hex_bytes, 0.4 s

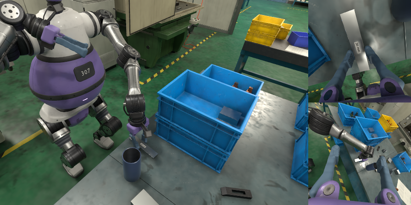R -231 274 606, 86 50 14, 29 -23 -93, 100. L -21 645 502, 10 99 -9, -68 0 -73, 29. Camera 669, 4 64 77, 100 -6 0

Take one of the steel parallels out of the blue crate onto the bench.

8008007FF8008008000007F280285A800800800FFF
